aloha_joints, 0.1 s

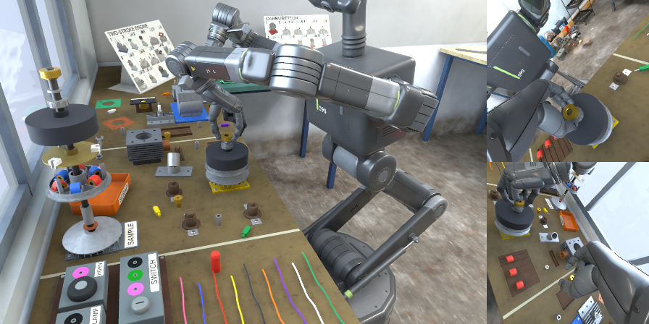R joints 119 83 -74 130 -82 80 -154, 391 -283 207, 0 0 -100, 91 42 0, 11, tips 15 28 124, 15 65 125, 6 43 74, -10 40 66, -21 39 59. L joints 122 -5 -106 62 139 -114 -140, 438 -26 147, 0 0 -100, 89 -46 0, 26, tips 16 -25 124, 24 -66 125, 6 -65 126, -10 -40 62, -21 -39 56. Torso joints 164. Base. Camera 779 758 555, -39 -78 -50, -90 44 1
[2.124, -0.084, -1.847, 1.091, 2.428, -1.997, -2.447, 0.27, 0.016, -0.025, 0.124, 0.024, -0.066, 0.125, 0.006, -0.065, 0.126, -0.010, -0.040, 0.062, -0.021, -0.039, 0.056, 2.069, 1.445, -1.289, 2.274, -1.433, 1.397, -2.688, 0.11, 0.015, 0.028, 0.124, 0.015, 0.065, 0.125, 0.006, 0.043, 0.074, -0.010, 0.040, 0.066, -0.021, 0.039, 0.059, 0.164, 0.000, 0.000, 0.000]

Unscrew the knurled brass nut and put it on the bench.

[2.065, 0.063, -1.762, 1.164, 2.507, -1.803, -1.955, 0.11, 0.016, -0.036, 0.122, 0.023, -0.061, 0.124, 0.006, -0.058, 0.123, -0.010, -0.040, 0.059, -0.020, -0.040, 0.054, 2.068, 1.447, -1.290, 2.274, -1.433, 1.396, -2.689, 0.11, 0.015, 0.028, 0.124, 0.015, 0.065, 0.125, 0.006, 0.043, 0.074, -0.010, 0.040, 0.066, -0.021, 0.039, 0.059, 0.164, 0.000, 0.000, 0.000]
